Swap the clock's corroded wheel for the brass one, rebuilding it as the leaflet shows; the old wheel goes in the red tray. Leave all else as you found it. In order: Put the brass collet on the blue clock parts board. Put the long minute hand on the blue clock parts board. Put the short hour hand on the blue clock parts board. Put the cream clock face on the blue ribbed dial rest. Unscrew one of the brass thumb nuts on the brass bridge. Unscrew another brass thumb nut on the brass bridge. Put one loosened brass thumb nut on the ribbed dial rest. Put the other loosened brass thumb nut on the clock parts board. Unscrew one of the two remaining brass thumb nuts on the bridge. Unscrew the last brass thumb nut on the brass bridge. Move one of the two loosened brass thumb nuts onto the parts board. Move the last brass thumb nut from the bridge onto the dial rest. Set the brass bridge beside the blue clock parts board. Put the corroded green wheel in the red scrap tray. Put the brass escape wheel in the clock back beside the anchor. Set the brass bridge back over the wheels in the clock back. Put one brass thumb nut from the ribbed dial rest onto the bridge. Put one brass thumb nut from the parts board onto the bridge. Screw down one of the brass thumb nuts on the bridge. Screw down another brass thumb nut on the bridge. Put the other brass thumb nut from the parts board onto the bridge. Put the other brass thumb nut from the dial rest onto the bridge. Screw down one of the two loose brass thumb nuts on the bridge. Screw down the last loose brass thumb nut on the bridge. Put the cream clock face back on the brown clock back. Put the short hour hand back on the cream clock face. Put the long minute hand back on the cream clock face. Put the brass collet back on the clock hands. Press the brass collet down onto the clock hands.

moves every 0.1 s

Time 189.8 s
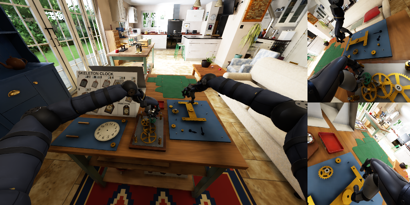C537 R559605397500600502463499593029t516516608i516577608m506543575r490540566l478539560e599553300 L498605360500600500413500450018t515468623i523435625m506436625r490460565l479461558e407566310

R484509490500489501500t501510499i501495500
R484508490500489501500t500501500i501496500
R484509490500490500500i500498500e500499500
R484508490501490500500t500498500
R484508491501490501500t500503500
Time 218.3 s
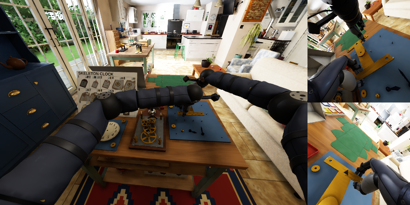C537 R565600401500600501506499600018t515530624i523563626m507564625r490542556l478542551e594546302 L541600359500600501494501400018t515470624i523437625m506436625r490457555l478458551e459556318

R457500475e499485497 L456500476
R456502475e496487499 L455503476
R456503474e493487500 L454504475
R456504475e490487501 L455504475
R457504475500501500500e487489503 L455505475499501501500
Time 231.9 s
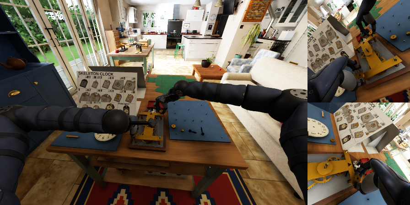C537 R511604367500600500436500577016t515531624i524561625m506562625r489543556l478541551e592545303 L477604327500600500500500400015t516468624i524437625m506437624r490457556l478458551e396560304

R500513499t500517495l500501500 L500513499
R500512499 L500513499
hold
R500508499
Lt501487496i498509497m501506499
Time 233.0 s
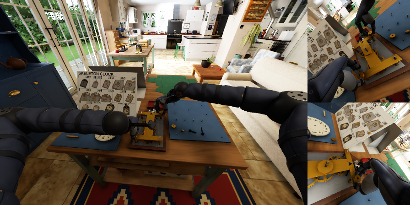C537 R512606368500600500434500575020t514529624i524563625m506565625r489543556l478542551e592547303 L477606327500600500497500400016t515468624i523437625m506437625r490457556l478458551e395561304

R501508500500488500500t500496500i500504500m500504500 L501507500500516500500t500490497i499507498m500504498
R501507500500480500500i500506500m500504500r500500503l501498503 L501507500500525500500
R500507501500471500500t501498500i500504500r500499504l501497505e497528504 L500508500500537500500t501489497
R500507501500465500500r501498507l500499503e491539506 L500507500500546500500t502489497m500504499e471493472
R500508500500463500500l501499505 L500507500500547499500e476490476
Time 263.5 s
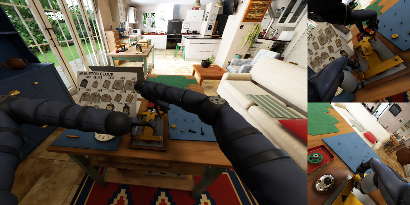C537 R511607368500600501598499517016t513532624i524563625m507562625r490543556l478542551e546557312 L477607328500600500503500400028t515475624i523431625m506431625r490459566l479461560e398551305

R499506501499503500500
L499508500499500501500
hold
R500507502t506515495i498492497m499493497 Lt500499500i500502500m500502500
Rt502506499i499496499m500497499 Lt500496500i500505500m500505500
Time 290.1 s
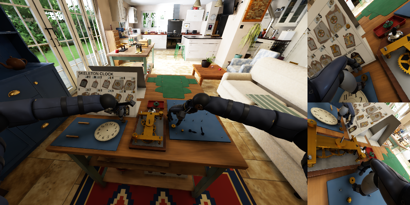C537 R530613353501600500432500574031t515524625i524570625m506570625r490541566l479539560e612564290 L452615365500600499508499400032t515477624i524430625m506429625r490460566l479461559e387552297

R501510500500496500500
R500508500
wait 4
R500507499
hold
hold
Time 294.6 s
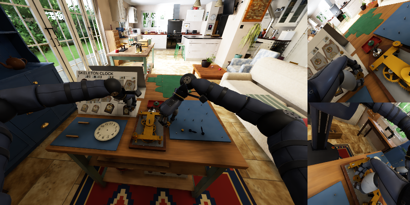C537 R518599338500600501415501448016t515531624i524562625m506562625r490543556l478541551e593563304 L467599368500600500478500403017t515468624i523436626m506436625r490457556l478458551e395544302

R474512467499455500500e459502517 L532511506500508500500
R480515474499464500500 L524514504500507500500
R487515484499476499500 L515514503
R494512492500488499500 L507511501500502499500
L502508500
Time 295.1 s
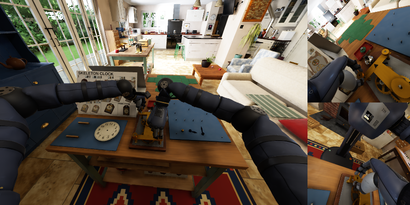C537 R508602325500600500464500407016t515531624i524562625m506562625r490543556l478541551e578565309 L481602370500600499466499406016t515468624i524436625m506436625r490457556l478458551e402546307

L500507500501500500500
hold
hold
hold
R501508500 L500508498
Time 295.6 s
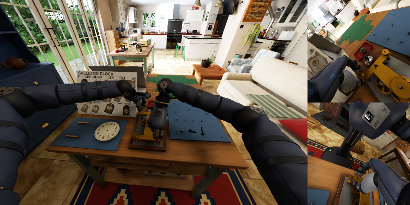C537 R508602325500600500465501406016t515531624i524562625m506562625r490543556l478541551e578565309 L481602371500600500466500406016t515468624i524436625m506436625r490457556l478458551e402546307

R502509500 L500509497
R501510500t500517495 L500510498
R500511500 L500511500
R500512500 L500512500
R500512500 L500512500
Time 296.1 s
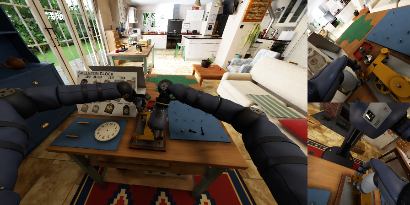C537 R508604325500600500465500406016t514531624i524561625m506562625r490543556l478541551e578566309 L481604370500600500466500406016t515468624i524436625m506436625r490457556l478458551e402547307

R501513500 L500512500
R501512500 L500512500
R500510500 L500510500
hold
R501507501500500500500
hold
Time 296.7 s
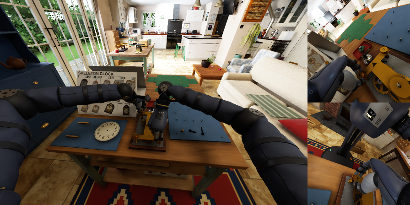C537 R508606325500600500465500406015t514531624i524561625m506562625r490543556l478541551e578567309 L481606370500600500466500406016t515468624i524436625m506436625r490457556l478458551e402548307

R500508500 Lt501488496i499506498m500506497
Rt503516495i498490497 L501507501t500496499i500502499m500502499
R499507500500501500500 L500507502t500501500i500499500m500499500
R499507500500503500500 L500507502500498500500t500502500i500498500m500498500
R499507500500506500500 L500507501500494500500t500502499i500496500m500496500
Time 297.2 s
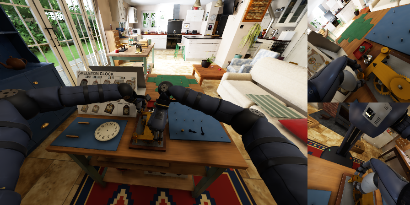C537 R508606325500600500462500407015t515531624i524561625m506562625r490543556l478541551e579567309 L481606371500600500468500405022t515472624i524435625m506434625r490457556l478458551e402548308

R499507500500515500500 L500507500500487500500t500502499
R500508500500525500500e522500493 L500507500500478500500t500501500e512494506
R500508500500539501500e534500487 L501507500499467501500e524492511
R500507500501550500500t501514496i498491497m500493498e543499482 L501507500499457501500t500502500r500501502l500501501e533493515
R500507500500555500500t500512496i498492497m500495498e544497479 L501508500500452501500t500502500r500502506l501502505e539496516
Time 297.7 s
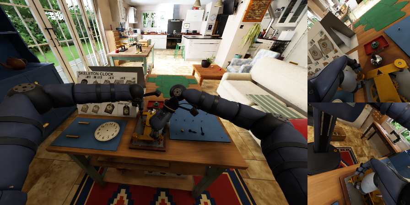C537 R508606325501600500414501449016t515531624i524562625m506562625r490543556l478541551e592567303 L481606371500600499524499403027t515474624i524432625m506432625r490458557l478459552e411546312

R500508500500555501500t500513496m500494498e540492478 L500508500500452501500r500501504l500501504e542500515
R500508500500551501500t501515495i498491497m500493497 L500508500500456501500r500503504l500501503e540501512
R500507500500546500500t502517495m500492497 L500507500500460500500r500502504l501502503
R500507500500543500500t502518494i498490497 L500507500500464500500
R500507500500542500500 L500508500499468501500l501501502
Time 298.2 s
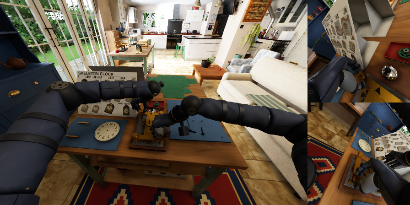C537 R508606325501600500406501534016t514531624i525561625m507562625r490543556l478541551e607561295 L481606371501600500584500446028t515475624i524432625m506432625r490461564l479462558e431547318

R500507500500542500500 L501508500499472501500r500499502l500500501
R500507500500544500500e492503506 L501508500500481500500l500499501e514505501
R500507500501546500500 Le508499501
R500507500500549500500 L500507500l500499501
R500508500500552500500
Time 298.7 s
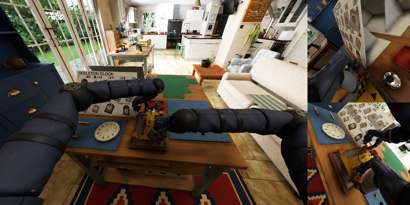C537 R508606325500600500463500593015t514531624i525561625m507562625r490543556l478541551e601560299 L481606371500600500594500466028t515475624i524432625m506432625r490460566l478461559e438548319

R500507500500553499500
R500507500500549499500t503517494i497490496e453495522
R499507500500538499500e461486515
R499507500500520499500e479488508 L499507499
Re492494502 Le499497500
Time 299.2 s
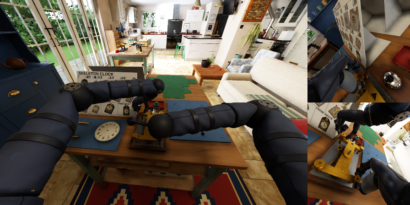C537 R508607325500600500526500597016t514530624i524561625m507562625r490543556l478541551e582558308 L481607371500600500594500465028t515475624i524432625m506432625r490460566l478461559e438549319

R500507499500501500500
hold
hold
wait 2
L500506500
hold
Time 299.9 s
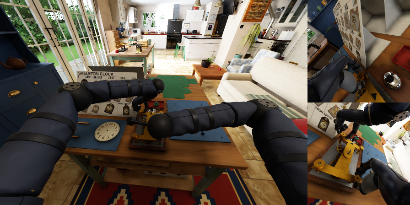C537 R508606325500600500526500596016t515531624i524561625m507562625r490543556l478541551e581557308 L481606371500600500594500465028t515475624i524432625m506432625r490460566l478461559e438548319

hold
hold
Rt502511497i499494498m500495498e501496500 Lt500497500i500504500m500504500
R500507500500499500500t500502500i500499500m500499500e500490499 L500507499500501501500
R500507500500497500500t500499500i500501500m500501500e503489499 L500507499500503501500t500497500i500504500m500504500
R500507500500493500500t500498500i500503500m500503500e506491497 L500507500500507500500t500497500i500504500m500504500e494500500
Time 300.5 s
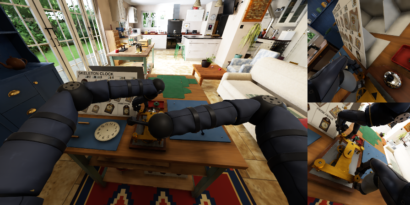C537 R508607325500600500523500597019t515528624i524563625m507563625r490543556l478541551e582555308 L481606371499600500593500462021t515472624i524436625m506436625r490460566l478461559e438549319

R500508500500484500500t500497500i500504500m500504500e515492494 L499507500500516499500i500504500m500504500
R500508499499473500500t500497500i500504500m500504500e526504490 L499509499500527500500t500501500i500499500m500499500
R500505500499459500500 L500506500500542500500t501494499i499502499m500501499r500500499
R501507499500448501500i500502500m500502500r500500503l500499502 L501507500500553500500t501487497i499506498m500505498r500500497l501500497
R501508500500445501500r500499504l500498505 L500508499500555500500t501483495i499509498m500508497e451496485
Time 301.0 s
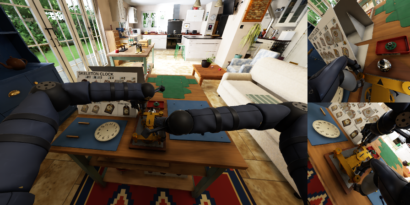C537 R508606325501600499456501590027t514525624i524568625m507568625r490542558l478541552e597555301 L481606371499600500547500412017t516469624i524438625m506437625r490460564l479461558e422546316

R501508500500448501500m500501500r500498507l500499504e532494479 L500507499500553499500m500508497r500500497e456500484
R500507501500453501500i500501500e519477485 L499507500500548499500t500484495i498508498m500510497r500500497l501500498e460502483
R500506501500458501500r500501503l501500502e509478491 L499507500500543499500m500510496l501499498e469505486
R501505501500462501500r500500502 L500507500500539500500r500500497l500500498e477501488
R501507501500463501500r500500502l500500502e499506502 L499508500500538500500l500500498e482503490
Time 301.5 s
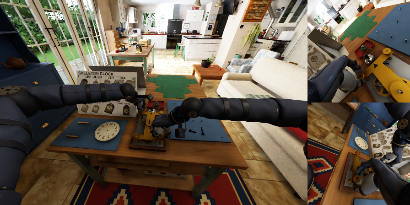C537 R508606325501600500407501537028t514525624i524569625m507569625r490541564l479540557e606548294 L481606371499600500474500404016t516469624i523438625m506437625r490460560l479460555e404546308

R500508501499463501500l500500502e494513506 L499508500499538499500r500499497l500500498e484507492
R499507500499462501500r500499501e489518510 L499508500499538499500e489511495
R499507500500462500500e485519512 L499508500500537499500e495514499
R500507500500462500500l500499501e481516514 L499507500500538500500t499484495r499499498l500499499e500521502
R500507500500463500500e476512515 L500507500500538500500e507533507
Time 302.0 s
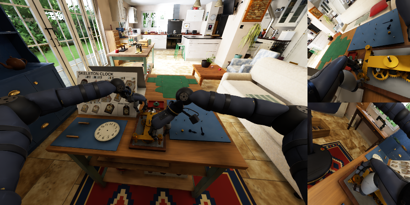C537 R508606325500600500407500463028t514525624i524569625m507569625r490540566l478539559e600557300 L480606371499600500414500449016t516469624i523438625m506438625r490459557l479460552e400552307

R499508500500462500500e473509516 L500507500500540500500e516542510
R499508500500456500500e464507518 L499507500500546500500m499509497r500498499l500499499e528541514
R500508500500449500500e458503518 L499508500500551500500t499485495i499507498m499508497
R500507500500449500500e455502516 L500508500500552500500
R499506501500454500500e458497513 L500507501500548501500t499484495i499508497m500509496
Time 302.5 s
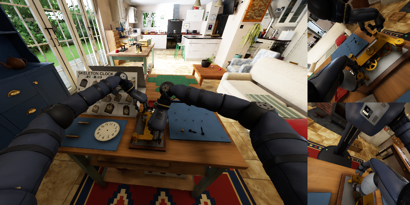C537 R508606325499600500458499409028t514525624i524569625m507569625r490540566l478539560e581560308 L481606371500600500403500524016t516469624i523438625m505438625r490457556l478458551e416567314

R500507501500470499500e472496508 L500507500500532501500
R500507500501487499500e488498504 L500507500500513501500
hold
R501507500 L501507500t498489497i499505499m500507498
Rt501502500i500498500m500497500 Lt498491497i500504499m500505498
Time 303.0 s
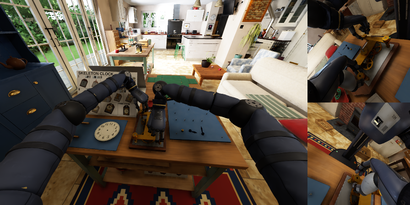C537 R508606325500600500485500401028t514525624i524569625m507569625r490540566l478539560e574559310 L481606371500600500413500550016t516469624i524438625m506438625r490457556l478458551e426565317

R501508500500501500500t501505500i500495500m500495500 L500507500t499496499i500502499m500502499
R500508500500502500500m500495500 Lt501500500i500500499m500499500
R500508500500503500500t500504500i500495500m500495500 L500507500500497500500t500501500i499498500m500498500
R500507500500506500500t500504500i500495500m499500500 L500507500500494500500t500502500i499497500m500497500
R500507500500514500500t500502499i499499499m500498499 L499508500500486500500t500503500i500496501m500496500
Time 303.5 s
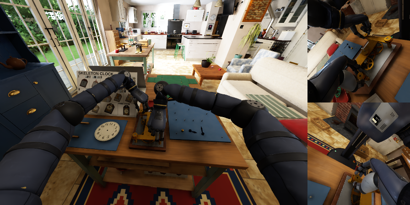C537 R508606325500600500477500403019t515530625i525563626m506564626r490540566l478539560e575559310 L481606371500600500410500544022t516472624i523435625m506435625r490457556l478458551e424565317

R500508500500523500500t501508498i499496499m500495498r500501498l501501498 L499508500500476500500i500497500m500497500
R500508500500536500500t502512496i498494498m500493497r500500497e531499491 L499507500500464500500t500502500i500498500m500498500r500501502l500501501
R500507499501546500500r500500497l501501497 L500507499500453500500t499501500i500498500r500504504l501503503
R500507499501548500500t502513496i498492498r500500497 L500507499500450500500t499501500r500501505l501502505
R500507500500546501500t501512497i499493498m500495499r500500497l500500498e537494481 L500507499500453499500m501499500r500501503e469492484
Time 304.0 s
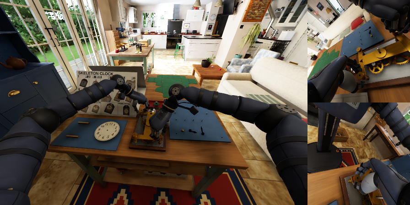C537 R508606325501600501423501436017t515531624i524563625m506562625r490540562l479540556e592559304 L480606371499600499402499479027t515474624i524432625m506432625r490460560l479461554e405567310

R500507500500544501500t501513496i499493498r500500497l500500498e532489483 L500506499501456499500t500501500r500499504l500500502e477485488
R500507500500542500500t501512497r500500497l500500498e528485483 L500507499501457500500l500500502e487487493
R500507500500541500500r500501497l500501498e521476484 L501507499500457500500r500499503e496494496
R500507500500541501500t502512497l500501498e515469486 L501507500500458499500r500500502l501500502
R500507500500539501500r500501498l500501498e509470489 L500507501500460499500
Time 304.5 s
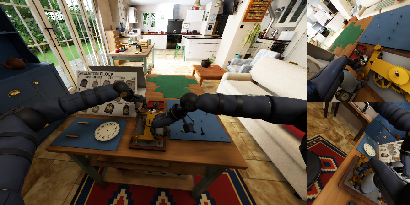C537 R508606325501600500400501509016t515531624i524563625m506562625r490541558l478541553e604548296 L480606370500600500446499416028t515475624i524432625m507431625r490459564l479461558e399562307

R500507500500536501500t503514496m499494498l500501498e502475493 L500507501500463500500r500501501l500500502
R499507499500535500500t503516495i498492498m499493497r499501499e500490498 L501508500500464501500r500501501
R500508499500535499500r499501499e497500502 L501508500500464500500l500500501
R499507500500538500500r500501499 L501507500500462500500
R499507500500540500500t503517494i499491497m500493497r500501499 L500507500500460501500
